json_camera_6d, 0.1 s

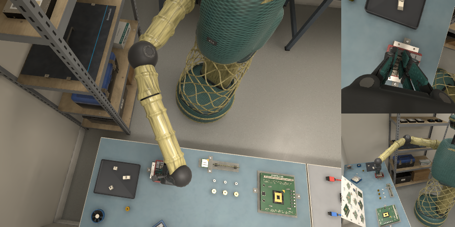R -50 301 1003, -39 26 89, 13 -94 33, 14. Base. Camera 1109, 0 -33 -94
{"arm": {"position": [-0.050, 0.301, 1.003], "rotation": [-0.914, -0.241, -0.328, 0.128, -0.935, 0.330], "gripper": 0.014}, "base": [0.000, 0.000, 0.000]}

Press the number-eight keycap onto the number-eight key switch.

{"arm": {"position": [-0.050, 0.301, 1.004], "rotation": [-0.914, -0.241, -0.328, 0.128, -0.935, 0.331], "gripper": 0.000}, "base": [0.000, 0.000, 0.000]}
